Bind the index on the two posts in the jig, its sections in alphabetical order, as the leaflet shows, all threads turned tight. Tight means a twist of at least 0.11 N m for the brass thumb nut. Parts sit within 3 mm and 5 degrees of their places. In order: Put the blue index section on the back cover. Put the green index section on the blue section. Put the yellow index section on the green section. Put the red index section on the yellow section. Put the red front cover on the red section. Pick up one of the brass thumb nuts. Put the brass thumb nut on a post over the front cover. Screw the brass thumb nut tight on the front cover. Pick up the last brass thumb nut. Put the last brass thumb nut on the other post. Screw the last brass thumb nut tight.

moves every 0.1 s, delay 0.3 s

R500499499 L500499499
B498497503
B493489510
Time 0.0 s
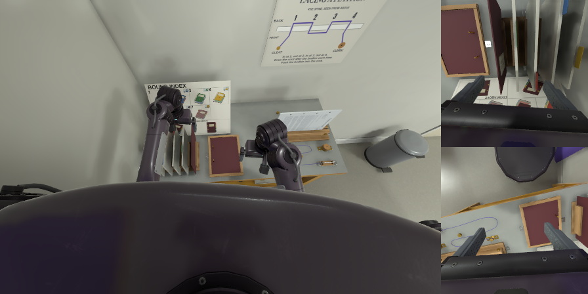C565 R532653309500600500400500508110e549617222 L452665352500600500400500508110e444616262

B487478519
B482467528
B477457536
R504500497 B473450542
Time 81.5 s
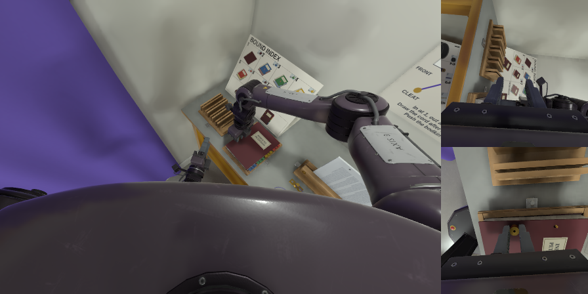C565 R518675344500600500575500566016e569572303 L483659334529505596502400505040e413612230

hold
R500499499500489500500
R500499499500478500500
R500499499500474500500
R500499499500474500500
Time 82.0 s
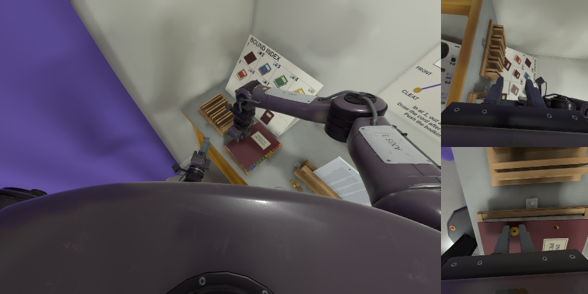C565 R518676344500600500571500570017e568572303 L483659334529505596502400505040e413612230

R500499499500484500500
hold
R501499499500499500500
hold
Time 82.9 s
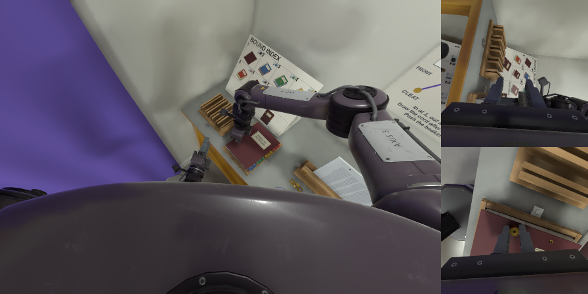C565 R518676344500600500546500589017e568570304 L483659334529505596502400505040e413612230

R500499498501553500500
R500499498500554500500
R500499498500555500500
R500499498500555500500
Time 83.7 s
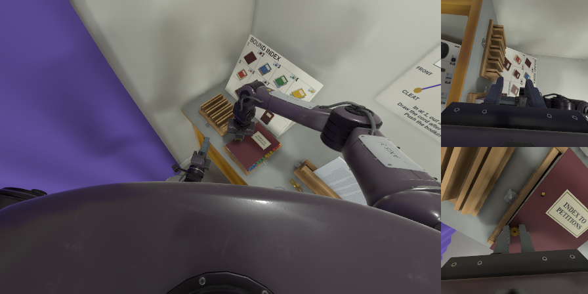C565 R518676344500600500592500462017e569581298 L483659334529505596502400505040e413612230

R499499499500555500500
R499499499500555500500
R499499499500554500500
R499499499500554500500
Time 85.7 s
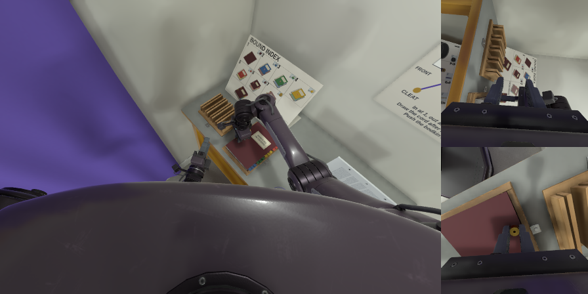C565 R518676345501600500485500599017e551610270 L483659334529505596502400505040e413612231

R500499498500544500500
R500500498501532500510
R500500499501517500508
R500499499500506500500
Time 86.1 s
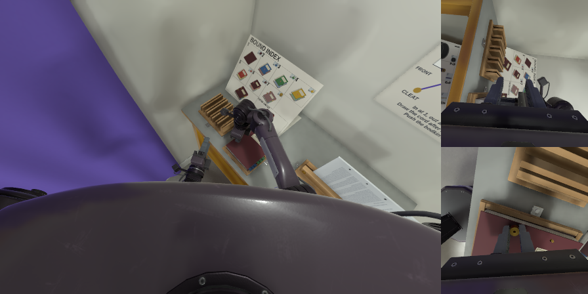C565 R518676345500600499561500579017e547614260 L483659334529505596502400505040e413612231

hold
R500499500
hold
hold
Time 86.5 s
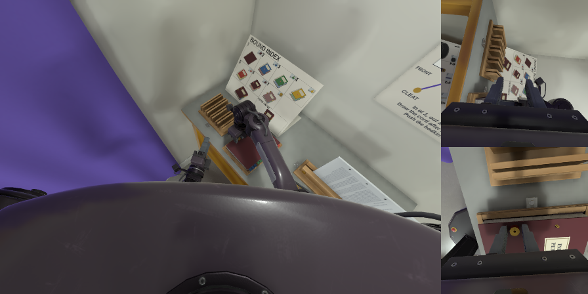C565 R518676345500600499578500563025e546614259 L483659334529505596502400505040e413612231

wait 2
R500499499500487500500e498501498
R500499499500473500500
R500499499500460500500
R501499500500450500500
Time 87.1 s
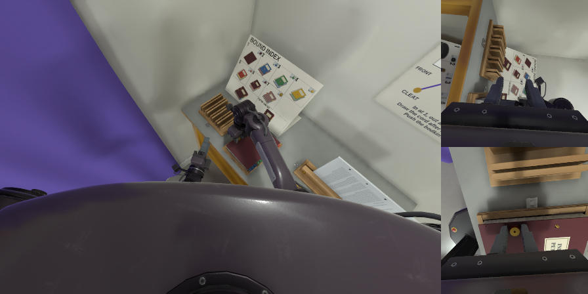C565 R518676345500600500576500565025e546614259 L483659334529505596502400505040e413612231

R501500499500446501500
R501500499500446501500
R500499499500446500500
R500499499500446500500
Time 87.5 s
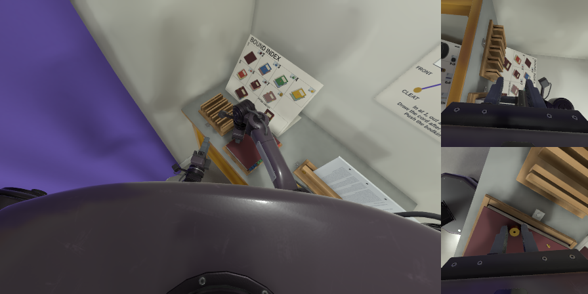C565 R518676345500600500510500599025e547614260 L483659334529505596502400505040e413612231

R501499499500446501500
R501499500500446501500
R500499499499446500500e506491519
R500499499499445500500
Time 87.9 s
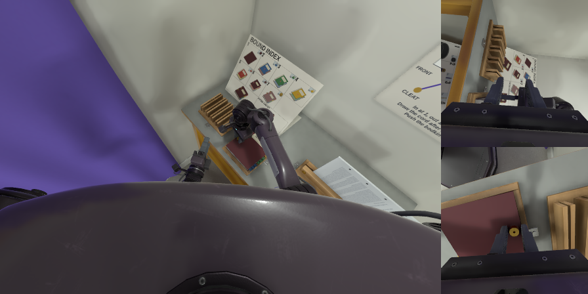C565 R518676345500600500433500574025e549613264 L483659334529505596502400505040e413612231

R500499499500446500500
R500499499500446500500
R500499499500446500500
R501499499499446500500
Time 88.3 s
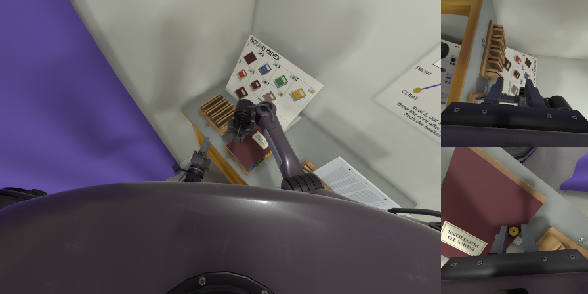C565 R518676345500600500400500500025e552609271 L483659334529505596502400505040e413612230

R501499499499446500500
R500499499500446501500
R501499499500446501500
R500499499500446500500
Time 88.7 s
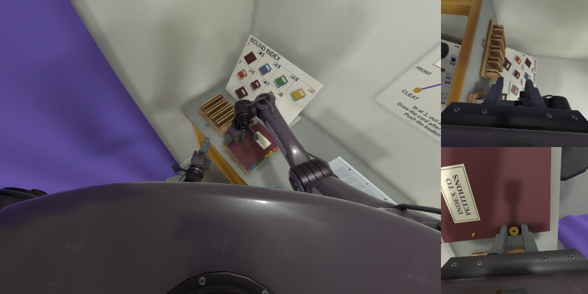C565 R518676345501600500433500426025e557604279 L483659334529505596502400505040e413612230

R500499499500446500500
R500499499500446500500
R500499499500445500500
R501499499500445500500
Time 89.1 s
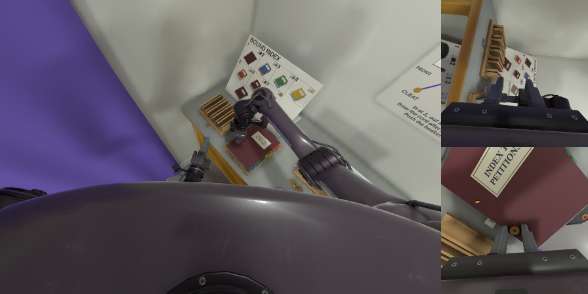C565 R518676344500600500509500400025e563599284 L483659334529505596502400505040e413612230

R500499499500446500500
R500499499500446500500
R500499499499445500500
R500498499499445500500
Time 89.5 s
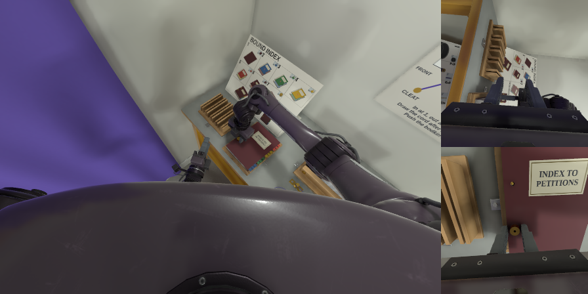C565 R518676344501600500580500440025e566594289 L483659334529505596502400505040e413612230

R500498499500446501500
R500499499500446501500
R501499499500445500500
R500499500500447500500
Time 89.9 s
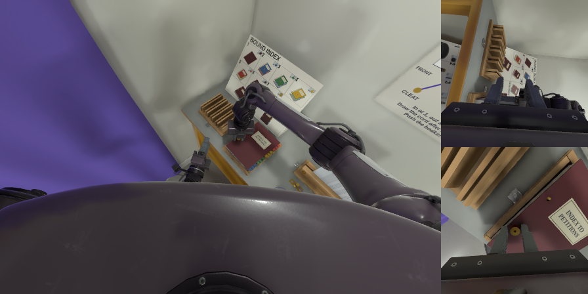C565 R518676344500600500598500519025e568589292 L483659334529505596502400505040e413612230

R500499499500456501500
R500499499500467501500
R500499499500483500500
R500499499500495500500
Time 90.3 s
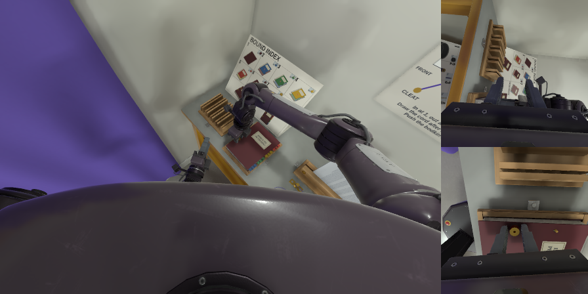C565 R518676344500600500557500582025e569584296 L483659334529505596502400505040e413612230

hold
R500499499500500500475
hold
hold
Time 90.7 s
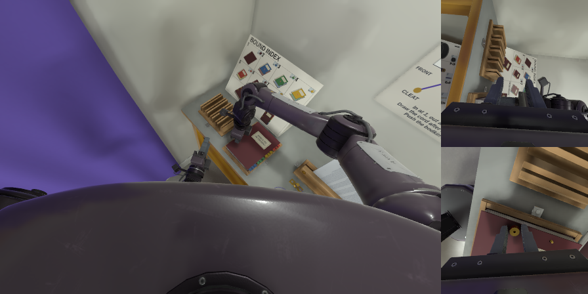C565 R518676344500600500544500590025e569583296 L483659334529505596502400505040e413612230

hold
hold
hold
hold
hold
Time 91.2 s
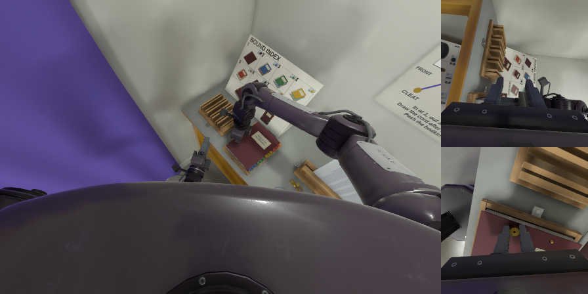C565 R518676344500600500544500590016e569583296 L483659334529505596502400505040e413612230

R500499499500513500500
R500499499500527500500
R501500499500540500500
R500500499500549500500
R500500498500554500500
R500500498501555500500
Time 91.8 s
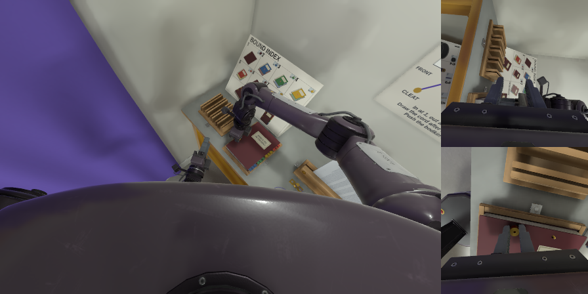C565 R518676345500600500567500574016e569585295 L483659334529505596502400505040e413612230

R500500498500554500500
R499500498500554500500
R499500498500555500500e492513491
R499500498500555500500
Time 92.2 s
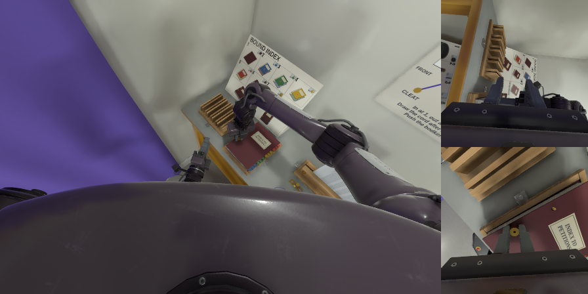C565 R518676345500600500600500502016e568590292 L483659334529505596502400505040e413612230

R499500498500555500500
R498500498500554500500
R498500499500554500500
R498500499500555500500
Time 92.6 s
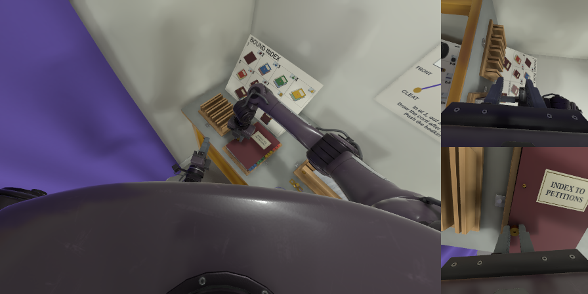C565 R518676345501600500569499427016e565595288 L483659334529505596502400505040e413612230

R498500499500555500500
R498500499501555501500
R498500500501555501500
R498500500500555500500
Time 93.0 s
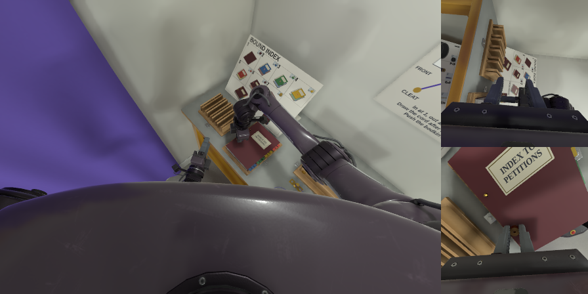C565 R518676345501600499493499400016e562599285 L483659334529505596502400505040e413612231

R498499500500554500500e483515482
R498499500501554500500
R499499500501555500500
R499500500501555500500
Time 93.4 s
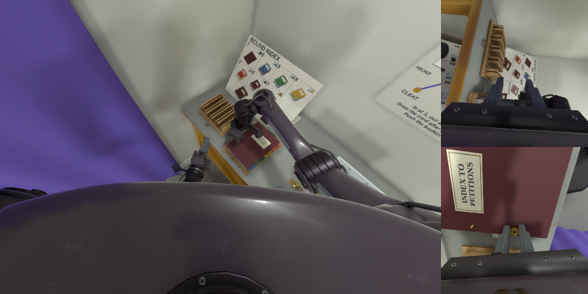C565 R518676345501600499421500438016e556605279 L483659334529505596502400505040e413612231

R499500500501555500500
R500500500501555500500
R500500500501555500500
R500500500501555500500
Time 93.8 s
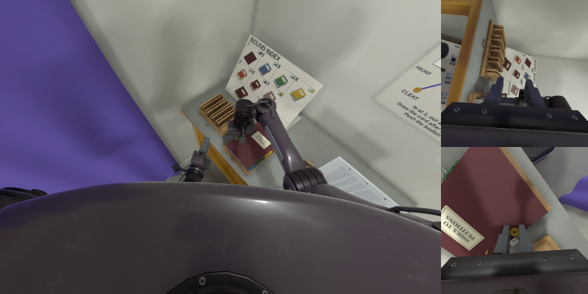C565 R518676345501600499401501517016e551610270 L483659335529505596502400505040e413612231

R500500500501554500500
R501500500501554500500
R501500499501554500500
R501500499501555500500
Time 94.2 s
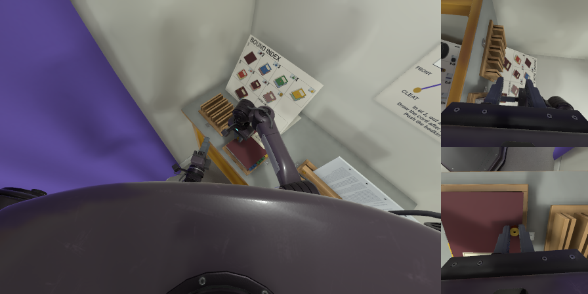C565 R518676345501600499447501585016e548613263 L483659335529505596502400505040e413612231

R501500499500554500500
R501500498500552500500
R500499498500544500500
R500499498500532500510
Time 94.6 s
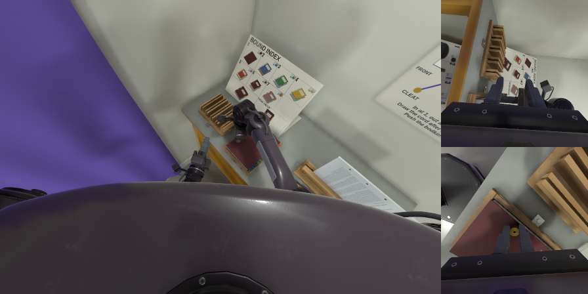C565 R518676345500600500527500596016e546614259 L483659334529505596502400505040e413612231

R500499498500517500509
R500499498500505500500
R500499499
hold
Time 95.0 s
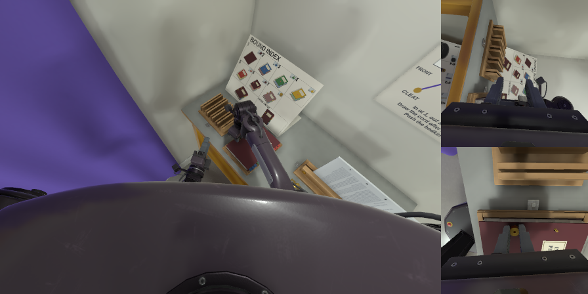C565 R518676345500600499576500565016e545614258 L483659334529505596502400505040e413612230

hold
hold
hold
R500499499501487500500
R500499499501473500500
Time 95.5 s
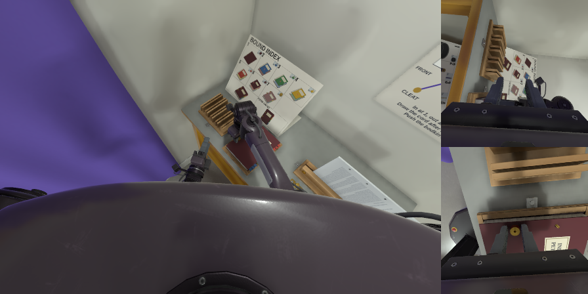C565 R518676345500600499577500563025e545614258 L483659334529505596502400505040e413612231

R501500499500461500500
R501500499499451500500
R501499499500446500500
R500499499500445501500
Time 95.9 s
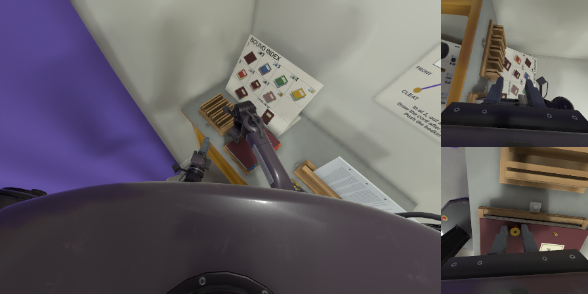C565 R518676345500600500549500587025e546614259 L483659334529505596502400505040e413612231

R500499499500446501500
R501500499500446500500
R501500499500446500500
R500499500499446500500
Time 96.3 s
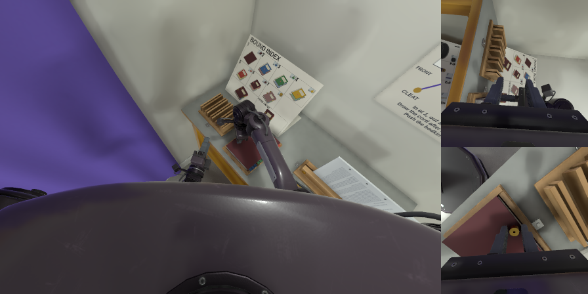C565 R518676345500600500469500595025e547614260 L483659334529505596502400505040e413612231

R500499499499446500500
R501499499500446500500e506493517
R501500499500446500500
R500499499499445501500
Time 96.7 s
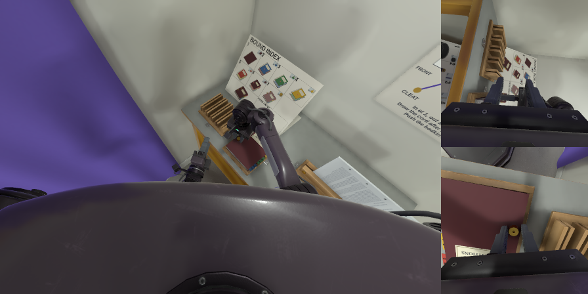C565 R518676345501600500413501550025e548613263 L483659334529505596502400505040e413612231

R500499499499446501500
R500499499500446500500
R501499499500446500500
R500499499499446500500
